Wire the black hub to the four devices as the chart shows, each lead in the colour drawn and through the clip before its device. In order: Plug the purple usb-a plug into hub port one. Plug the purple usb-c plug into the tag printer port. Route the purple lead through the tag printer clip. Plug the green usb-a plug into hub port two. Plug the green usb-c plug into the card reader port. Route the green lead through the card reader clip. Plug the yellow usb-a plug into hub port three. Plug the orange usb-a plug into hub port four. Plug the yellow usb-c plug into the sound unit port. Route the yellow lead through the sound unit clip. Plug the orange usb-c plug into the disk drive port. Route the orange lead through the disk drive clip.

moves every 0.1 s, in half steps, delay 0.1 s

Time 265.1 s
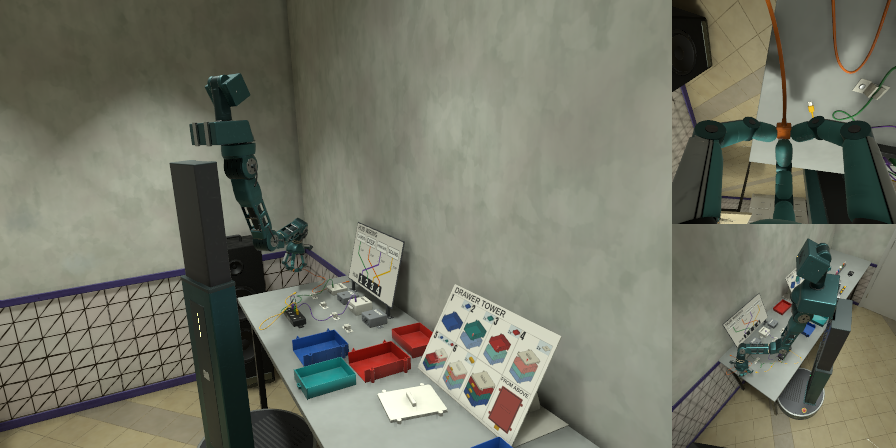C513 R433684789481597484518488402011t500483637i515509637m494504632e418626723

R398446471502466499500t500503498i495497496m496502502
R388446470502460499500i495497497
R382448469502456499500
R379454469502452499500t500504498i494497496m501500500
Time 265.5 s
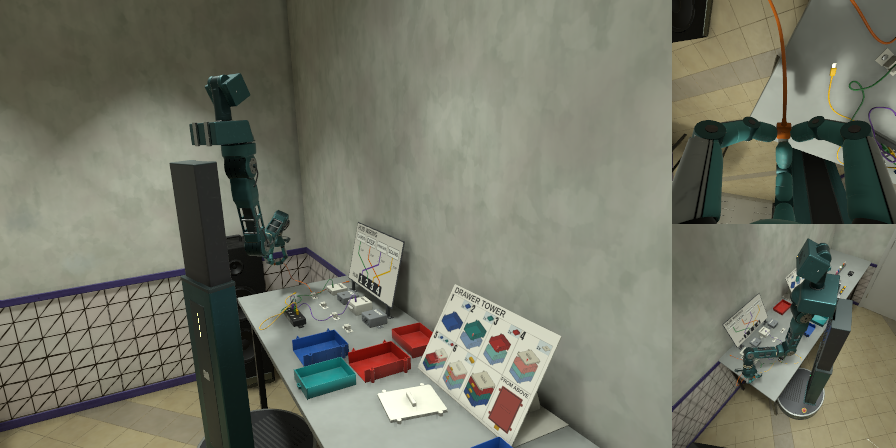C513 R411672783488598482543489410014t500483637i515509637m490506634e410629716

R380460466502450499500t500505497i493496495m502499499
R379466464501450502500
R381472463499452503500
R398480464499458503500
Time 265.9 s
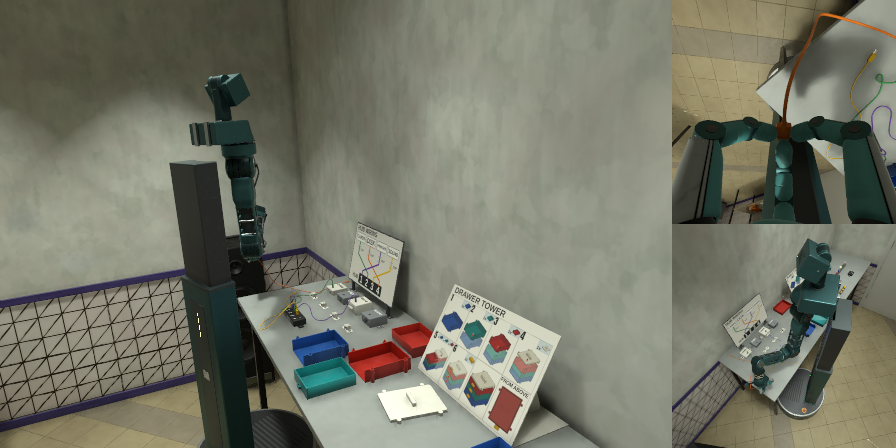C513 R385664775496598480572489432013t500483637i515509637m491505633e405630713

R421486470499466503500
R448490479499478503500
R470494486498488501500i494496496m500500501
R487498494498494501500t500504498
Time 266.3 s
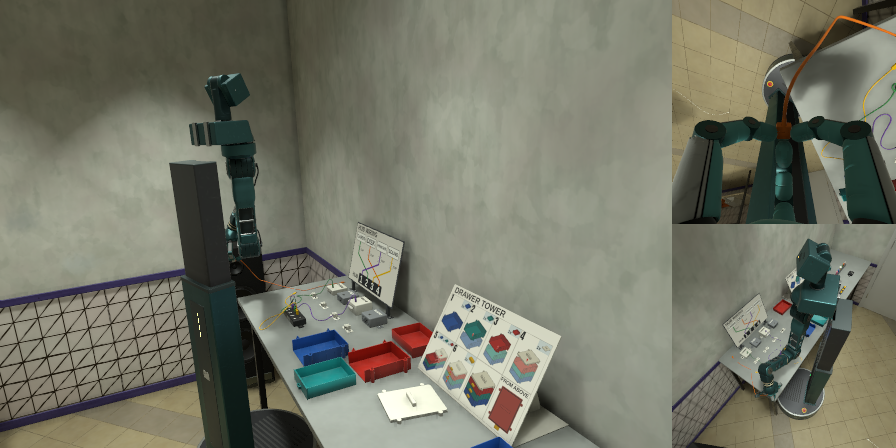C513 R370661769500598480585489449013t500483637i515509637m492505633e402630713

Rm499500501
R500500500
Ri495497496
Rm499501500 B499500500
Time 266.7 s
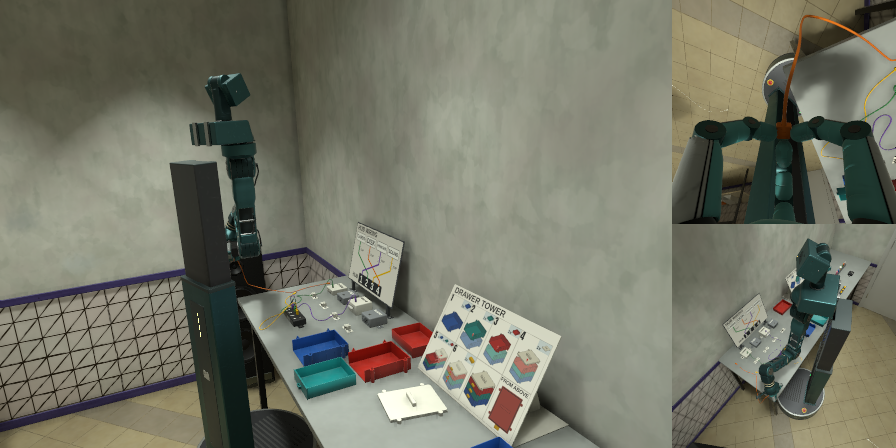C513 R369661768500598479586489451013t500482637i515509637m491505634e401630714

Rt500503498 B492500502
Ri495497497 B480500505
Rt500504498i494497496 B466500508
Rt500505497m501499499 B453500510
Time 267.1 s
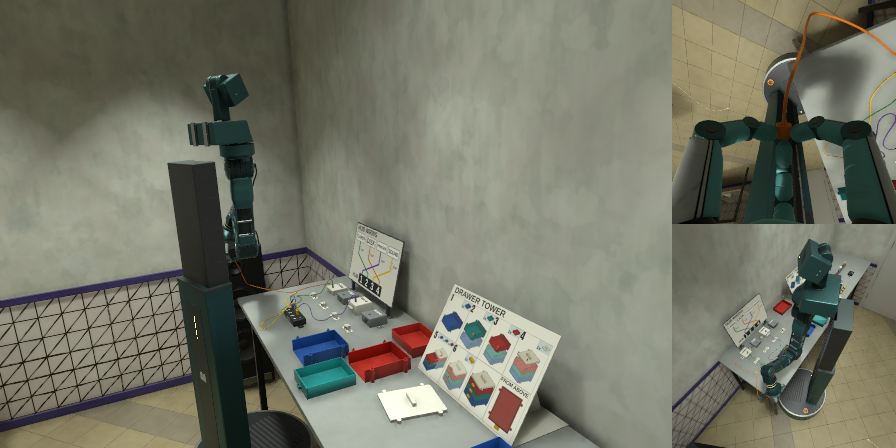C513 R365661765500598479587490452014t500482637i515509637m490506634e398630711

Ri493496495 B444499512
R494498494502500499500 B440499514
B440499513
B443500512
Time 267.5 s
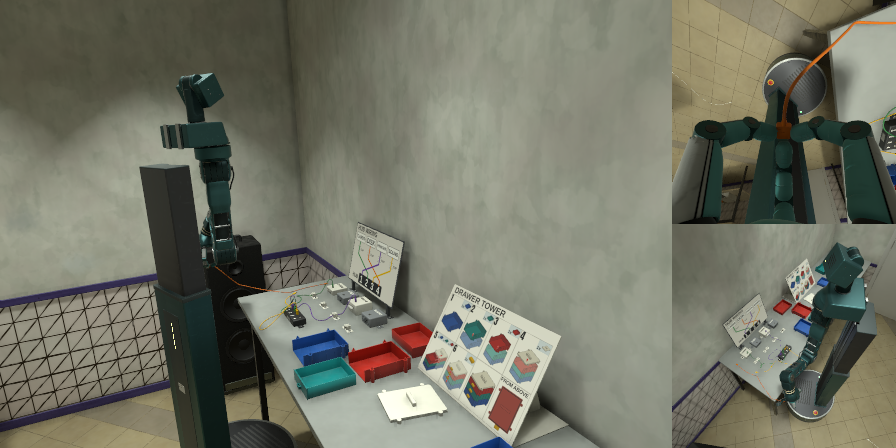C513 R343661746501598479589489455013t500482637i515509637m491505633e381630696

B450500512
B460500511
B473500508
B488500503
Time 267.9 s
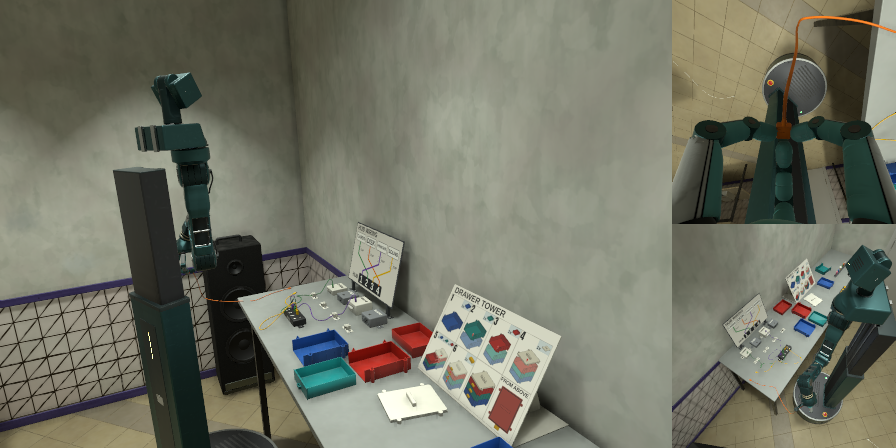C513 R326661731502598480590489458013t500482637i515509637m491505633e365630681

hold
hold
B500500500
hold
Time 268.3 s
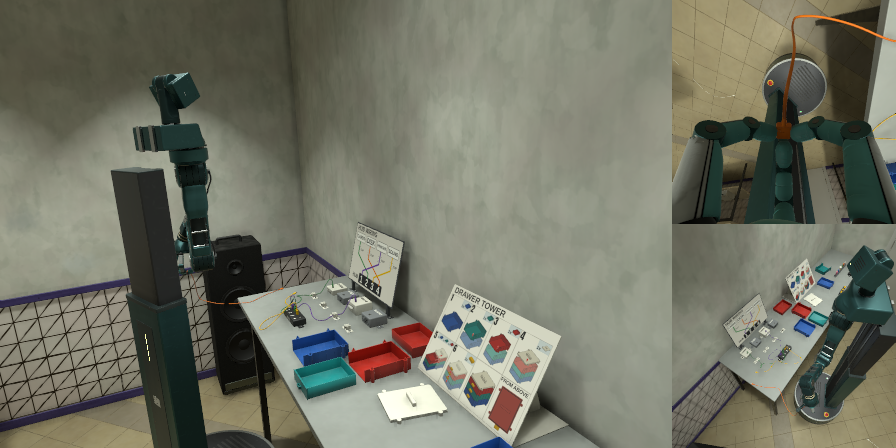C513 R326661731502598479590490458013t500482637i515509637m491505633e362630678

hold
hold
hold
hold
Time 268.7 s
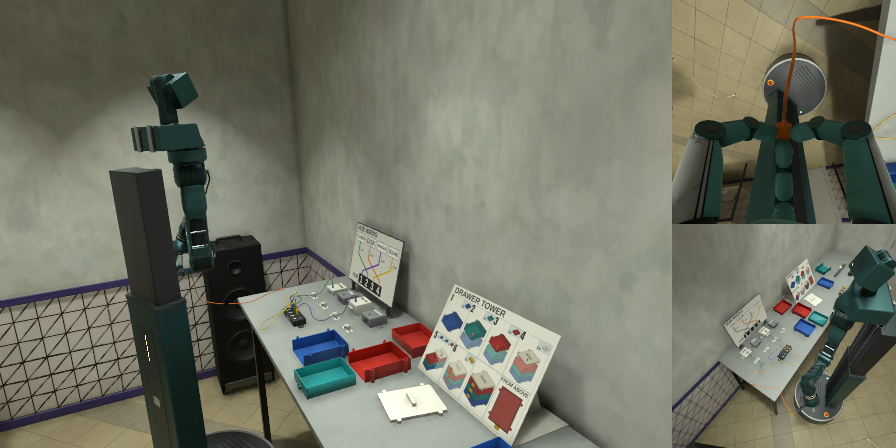C513 R325661730502598480590489458013t500482637i515509637m491505633e362630678

hold
hold
hold
hold
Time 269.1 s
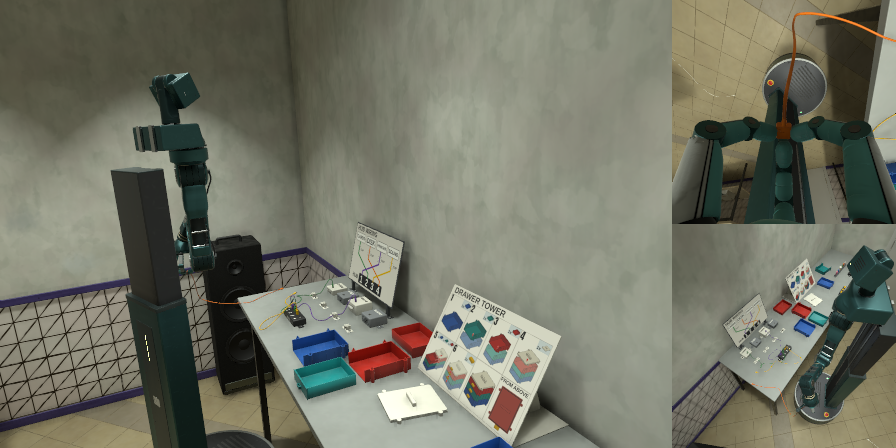C513 R326661730502598479590490458013t500482637i515509637m491505633e362630678

hold
hold
hold
R495476503501500502500
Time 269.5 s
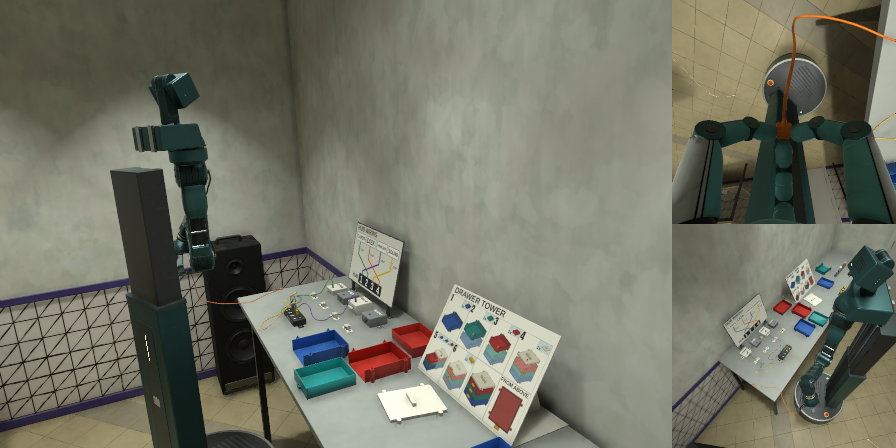C513 R326661730502598479590490458013t500482637i515509637m491505633e362630678

R492450505502502503500
R493422512503502505500
R508412516505502504500
R555444533506498501500
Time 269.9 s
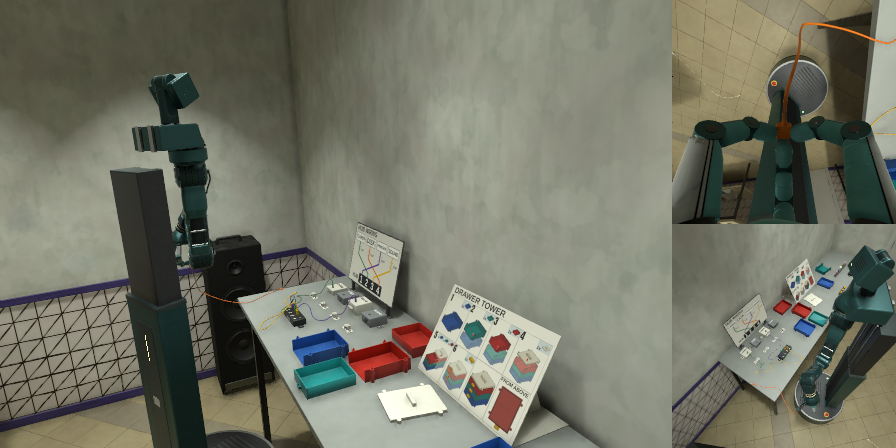C513 R324648732499598482590493457013t500482637i515509637m491505633e361629683

R602492546506494498500
R625530545507492496500
R624550534507492496500
R625556519507492493500
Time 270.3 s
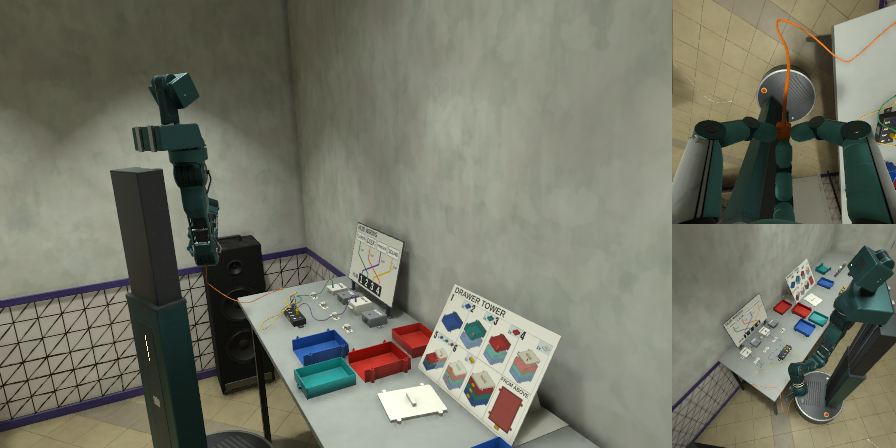C513 R346648741500599487592494460013t500482637i515509637m491505633e365628688

R624558507510492489500
R624558496510492486500
R625560483511492483500
R625558471511488481500
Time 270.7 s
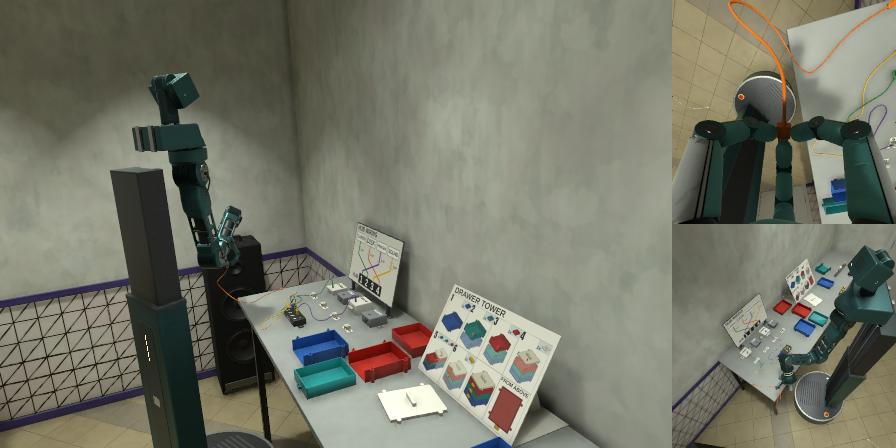C513 R373660742508599493593490465013t500482637i515509637m491505633e371629682

R621556459511484476500
R616552448508478471500
R608548442504472466500
R596540438499466465500
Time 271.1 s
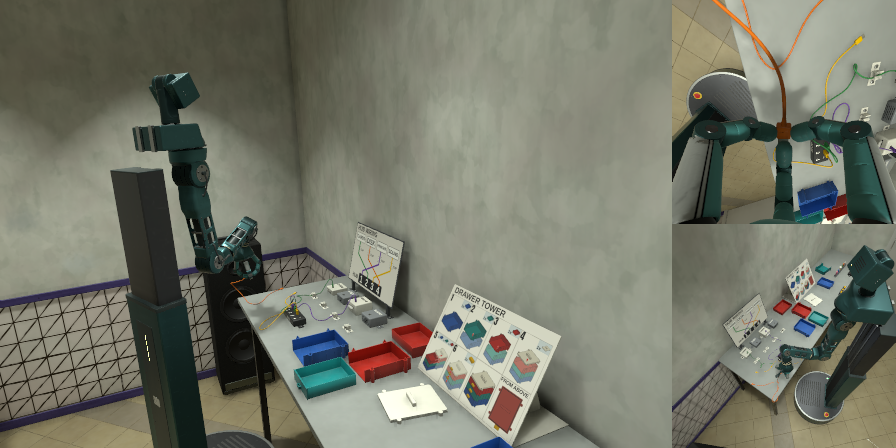C513 R399672733525597503594476476013t500482637i515509637m491505633e371630673

R583532437494460466500
R571524437489454464500
R561518436484450465500
R553512435480446470500
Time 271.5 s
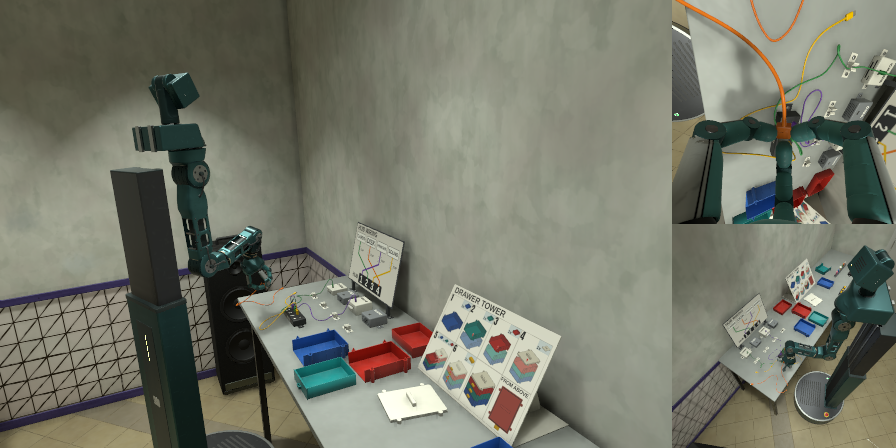C513 R417678720546588510588454507013t500482637i515509637m491505633e367631665

R548508435476446475500
R544506436472448480500
R540504436470450486500
R536502434470452494500
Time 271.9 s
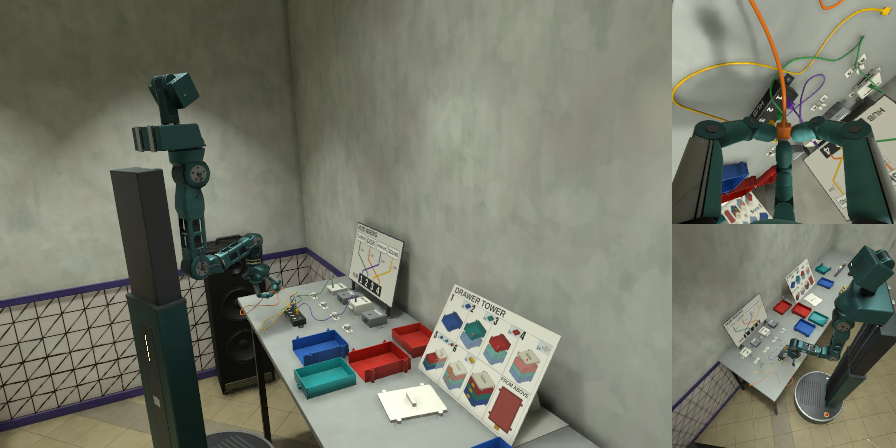C513 R427680706555582515569445547013t500482637i515509637m491505633e362630660

R535502432468454499500
R532502429467458505500
R527502425469460508500
R524504420473462510500
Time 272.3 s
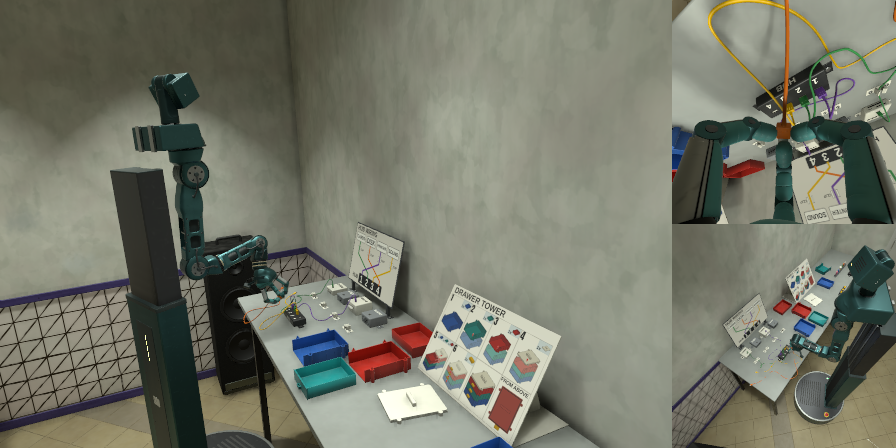C513 R434680691548587514550460577013t500482637i515509637m491505633e361630660

R522504416477464513500
R520502413484466513500
R518500410491466508500
R516500411495468503500
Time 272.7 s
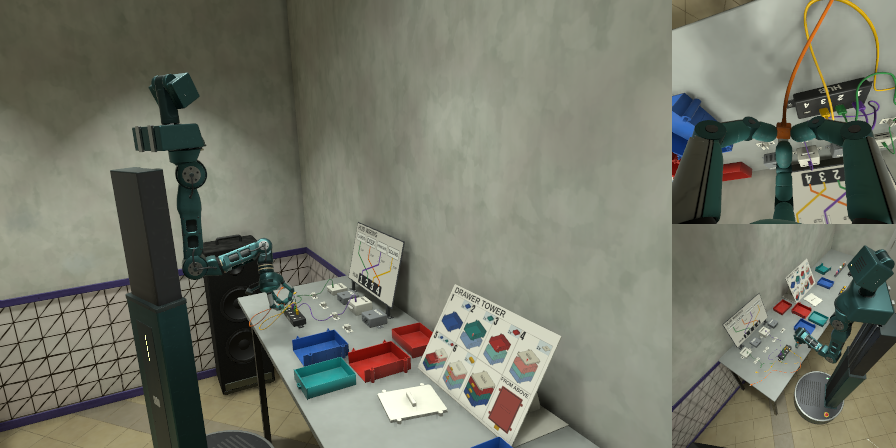C513 R439681673536592514530474592013t500482637i515509637m491505633e360630662

R515498416496470498500
R514496422494464494500
R513498439492454491500
R514504500494448487500
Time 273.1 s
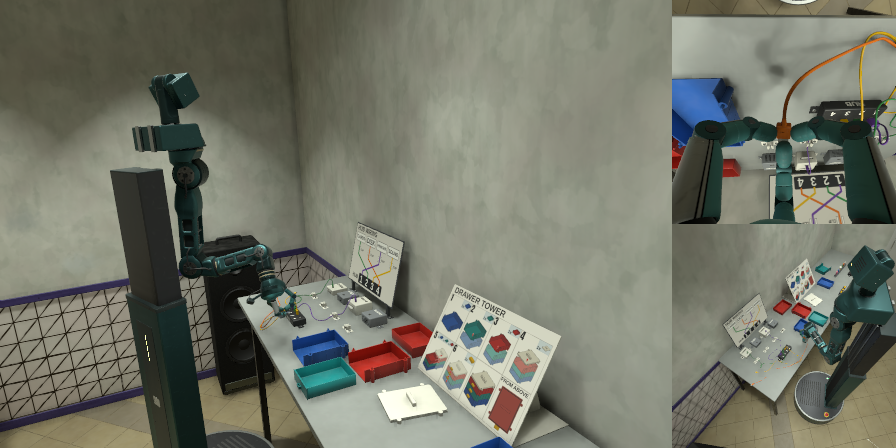C513 R441681656532592521505476597013t500482637i515509637m491505633e358630665

R516510566498442487500
R514518610502440489500
R510522622508442490500
R508526604509448492500
